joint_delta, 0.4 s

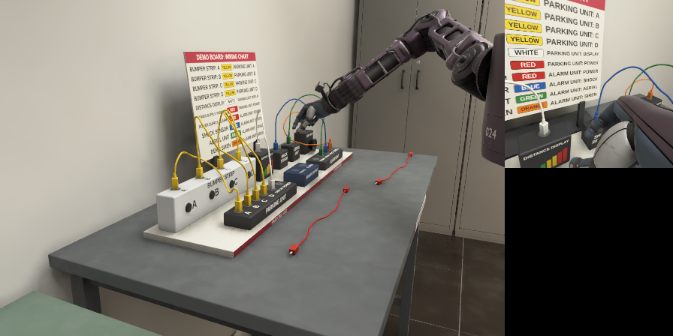R joints 28 114 -63 112 20 -38 153, 376 -578 180, 60 -1 -80, 15 -98 13, 16, tips 13 19 104, 12 59 105, 6 36 62, -8 34 55, -18 34 49. Torso joints 670. Base. Camera 594 680 396, -6 -96 -26, -100 7 -1

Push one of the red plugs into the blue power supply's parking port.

R437561510572497487396499t500499500i500501500m500500500r500500500l500499501 B500500500
